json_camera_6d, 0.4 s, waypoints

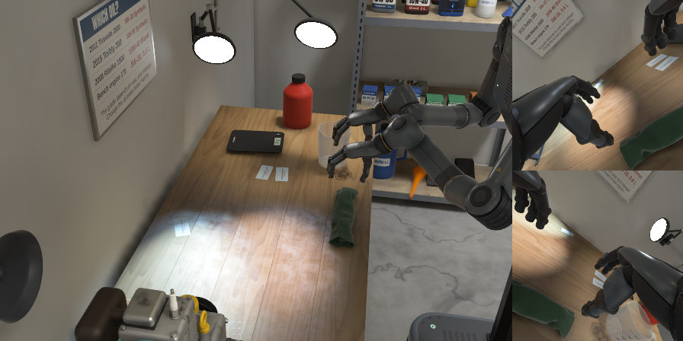R 303 -84 1810, -20 81 55, -96 -28 6, 76, tips 16 1 124, 28 93 125, 6 93 125, -17 93 121. L 270 9 1668, -21 81 55, 96 28 -6, 76, tips 17 0 123, 28 -93 125, 6 -93 124, -17 -93 121. Base. Camera 1126, -1 -85 -53
{"right": {"position": [0.303, -0.084, 1.810], "rotation": [-0.205, 0.519, -0.830, -0.957, -0.283, 0.059], "gripper": 0.076, "thumb": [0.016, 0.001, 0.124], "index": [0.028, 0.093, 0.125], "middle": [0.006, 0.093, 0.125], "ring": [-0.017, 0.093, 0.121]}, "left": {"position": [0.270, 0.009, 1.668], "rotation": [0.203, -0.517, 0.831, 0.957, 0.285, -0.057], "gripper": 0.076, "thumb": [0.017, 0.000, 0.123], "index": [0.028, -0.093, 0.125], "middle": [0.006, -0.093, 0.124], "ring": [-0.017, -0.093, 0.121]}, "base": [0.000, 0.000, 0.000]}

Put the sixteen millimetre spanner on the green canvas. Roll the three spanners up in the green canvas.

{"done": true}
